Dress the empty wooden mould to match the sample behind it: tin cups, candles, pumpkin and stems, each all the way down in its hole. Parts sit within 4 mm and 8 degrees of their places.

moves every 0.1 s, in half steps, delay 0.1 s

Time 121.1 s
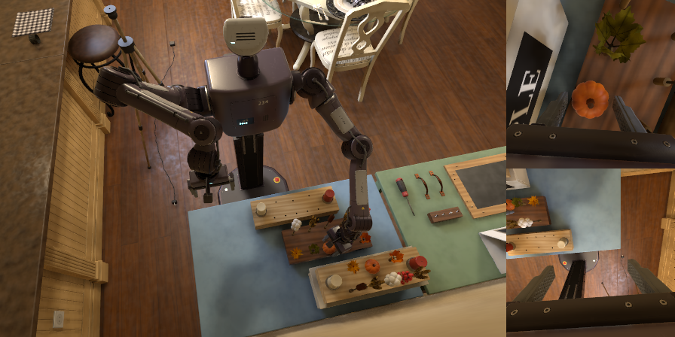C563 R462732342500600500402500481110e402657390 L578860322476596488456500590068e590752393

hold
hold
L499498504500500500482
hold
hold
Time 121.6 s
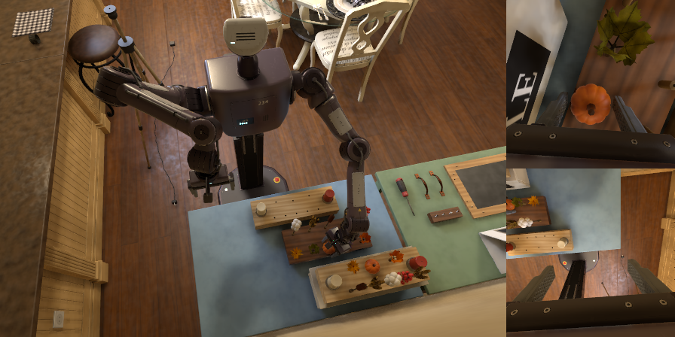C563 R462732342500600500402500481110e402657390 L578862322477597488456500590060e589752393

hold
hold
hold
L500498503500500500494
hold
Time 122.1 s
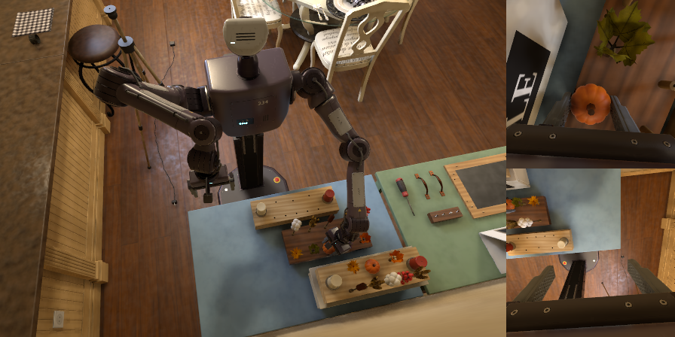C563 R462732342500600500402500481110e402657390 L578862322477597488456500590056e589752392

hold
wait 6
L499496504
hold
L499498504
